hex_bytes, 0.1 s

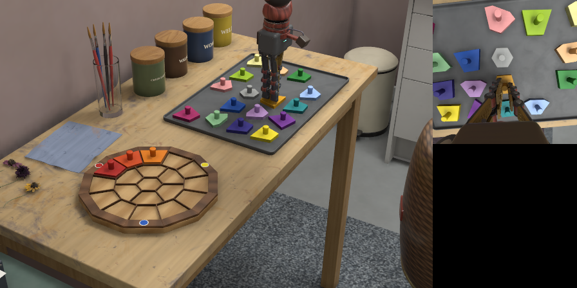R 145 835 1593, -1 100 1, 58 0 82, 12. Base. Camera 1721, 0 53 85, 100 0 0

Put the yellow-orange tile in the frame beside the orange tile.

80C7FA7C1800800800FFF800800800
